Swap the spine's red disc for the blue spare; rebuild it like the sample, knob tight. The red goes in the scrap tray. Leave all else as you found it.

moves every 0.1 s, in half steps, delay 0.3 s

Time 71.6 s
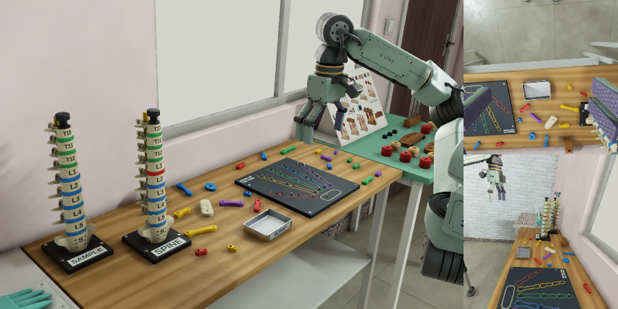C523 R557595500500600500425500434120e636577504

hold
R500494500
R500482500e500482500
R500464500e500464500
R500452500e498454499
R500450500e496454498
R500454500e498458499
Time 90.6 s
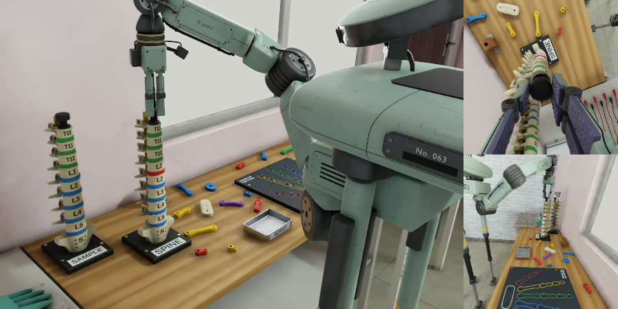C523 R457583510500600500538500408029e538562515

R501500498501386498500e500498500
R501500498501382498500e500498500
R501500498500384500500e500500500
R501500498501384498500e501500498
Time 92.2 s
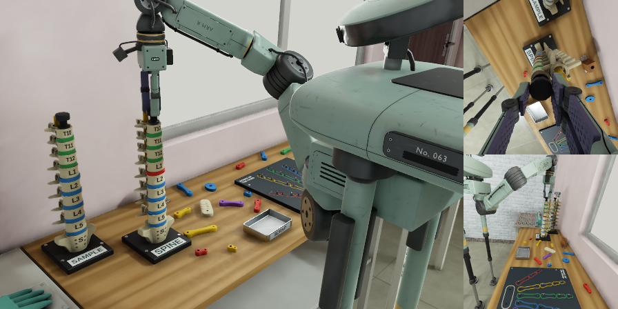C523 R457583510500600499456501590029e536564517

R500500500502384501500e502500501
R500500500502384501500e502500501
R500500500500386500500e502500501
R500500500500386500500e503498499
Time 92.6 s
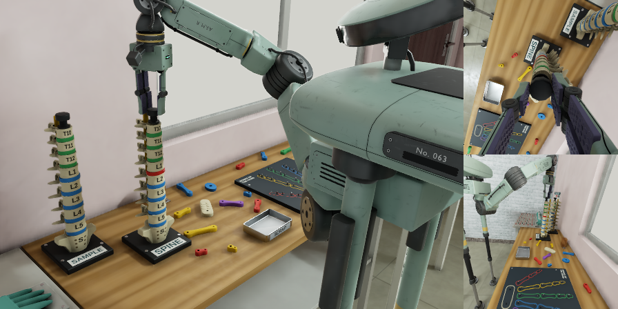C523 R457583510500600500407500537029e536564516

R500500500500384500500e503500499
R500500500500386500500e500500500
R500500500500386500500e500500500
R500500500500386500500e500500500
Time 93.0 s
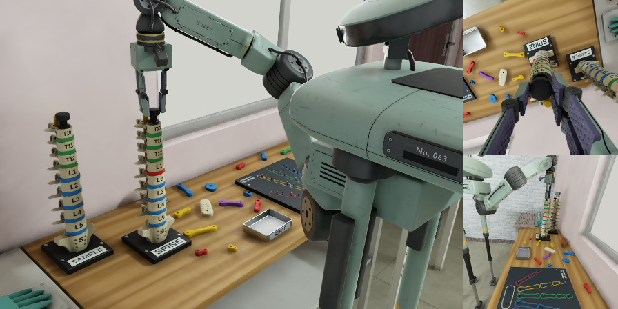C523 R457583510500600500416500446029e536563516

R500500500500390500500e500500500
R500500500500430500500
hold
R501500498500496500500
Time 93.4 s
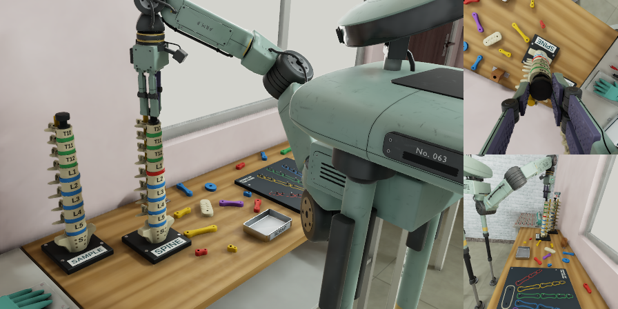C523 R457582510500600500482500402029e536564516

hold
R501500498500500500510
hold
hold
hold
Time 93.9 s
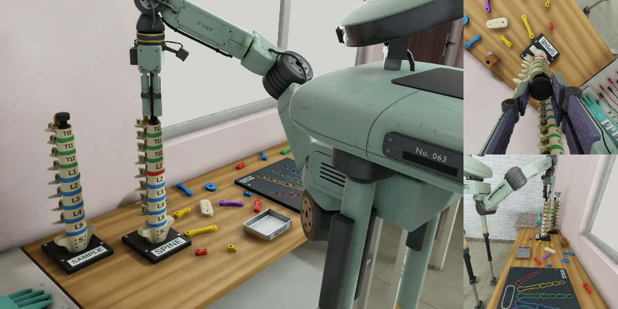C523 R457582510500600500503500400029e536564516

R499500502500508500500
R499500502500546500500e502494496
R500500500500588500500
R500500500500612500500e507486492
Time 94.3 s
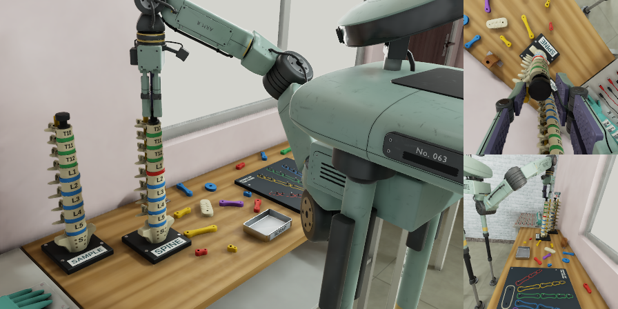C523 R457582510500600500503500400039e536564516

R500498500500616500500e505494496
R500500500499614502500e500500500
R500500500499614502500e502502501
R500500500500614500500e499502502
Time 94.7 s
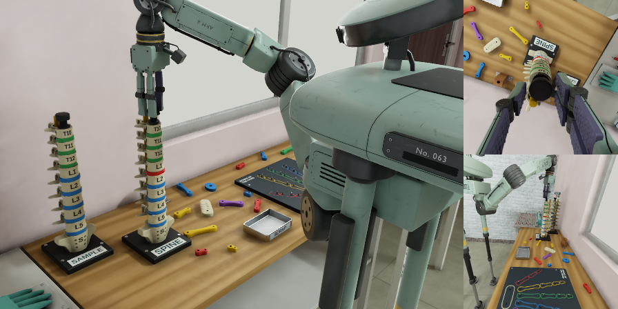C523 R457582510500600500452500413039e537562515

R500500500500614500500e499500502
R500502500500618500500e500500500
R500500500499616502500e500500500
R500500500499612502500e500500500
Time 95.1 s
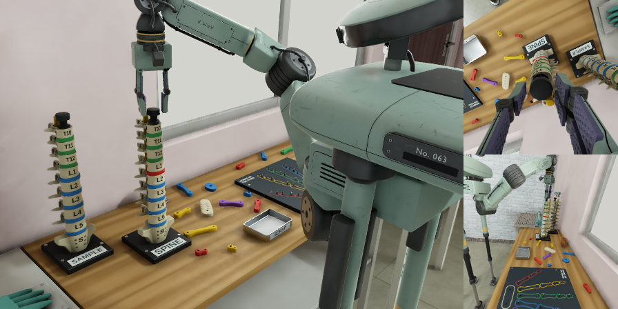C523 R457582510500600500403500476039e537562515

R500500500500616500500e500500500
R500502500500616500500e500500500
R500500500500614500500e500500500
R500500500500616500500e500500500
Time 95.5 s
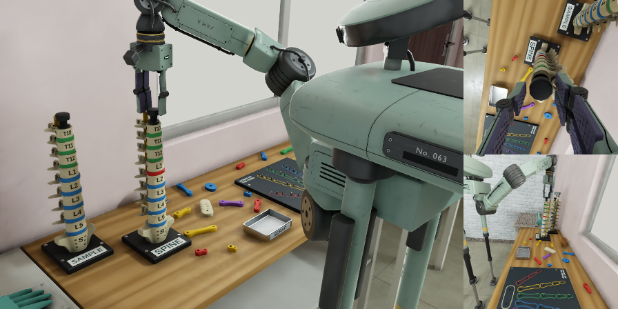C523 R457582510499600500417500556039e538562515

R500500500500614500500e500500500
R500500500499614502500e502500501
R500500500499614502500e502502501
R500500500500612500500e500502500
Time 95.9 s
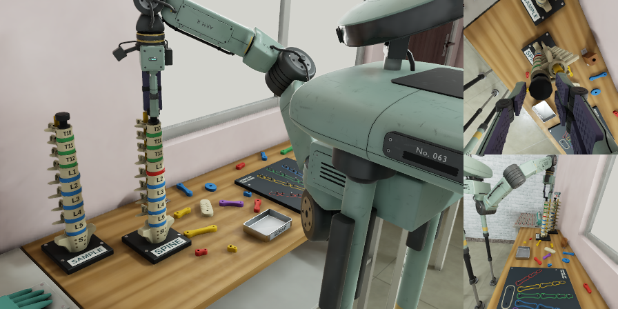C523 R457583510500600500488500599039e537561515

R500500500500616500500e498500499
R500500500500614500500e500500500
R500500500500614500500e500500500
R500500500500616500500e500500500
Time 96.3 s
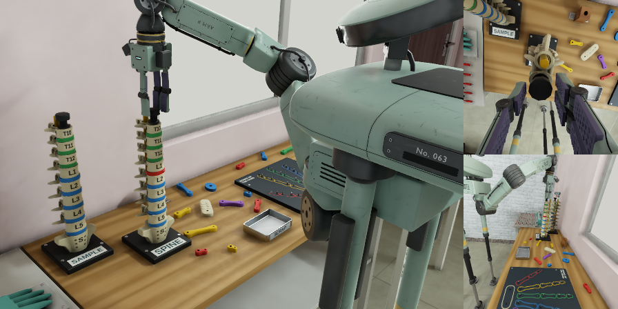C523 R457583510500600500565500576039e538562515

R500500500500612500500e500500500
R500500500500614500500e500500500
R500500500500616500500e500500500
R500500500500614500500e500500500
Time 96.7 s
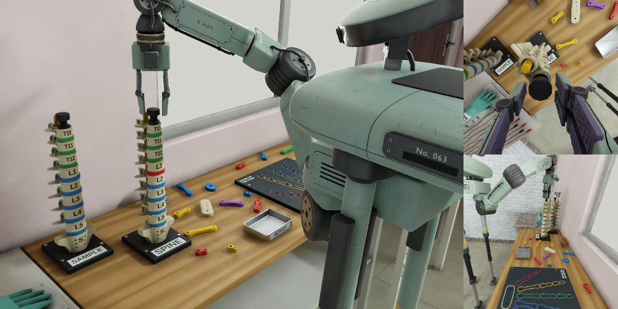C523 R457583510500600500600500502039e538562515

R500500500500610500479e500502500
R500500500500586500500e500502500
R500500500500554500500
R500500500500524500500
